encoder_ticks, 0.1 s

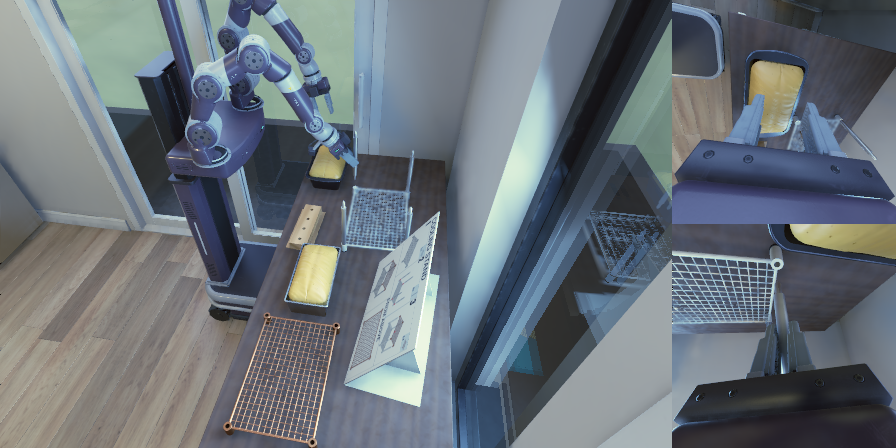R joints -16 20 31 102 -9 -11 6, 532 -47 1017, 58 20 -79, -33 94 -1, 15. L joints -3 -3 18 127 8 22 -94, 385 160 1094, 29 -7 -96, 96 2 29, 49. Torso joints 772. Base. Camera 691 -1231 1851, -14 71 -69, 98 17 -2
1867,2271,2405,3206,1942,1924,2118,15,2013,2013,2249,3494,2143,2293,980,49,772,0,0,2048

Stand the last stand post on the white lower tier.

1861,2313,2429,3179,1967,1880,2094,0,2014,2012,2249,3495,2145,2294,978,49,772,0,0,2048
